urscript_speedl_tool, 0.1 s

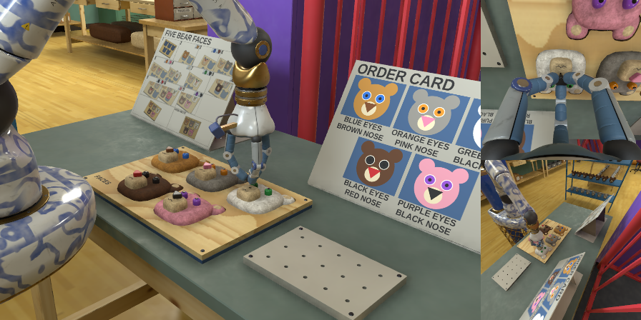R 21 407 904, 0 100 -1, -26 1 96, 9, tips 0 -12 146, 11 6 146, -11 6 146. Base. Camera 488, 0 38 92, 100 0 0

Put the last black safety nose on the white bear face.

speedl(in_tool([-0.001, -0.002, 0.021, 0.00, 0.00, 0.00]), a=5)
rq_move(255)
set_thumb([0.000, -0.002, 0.012])
set_index([0.000, 0.000, 0.000])
set_middle([-0.001, -0.001, 0.011])
set_base([0.000, 0.000, 0.00])
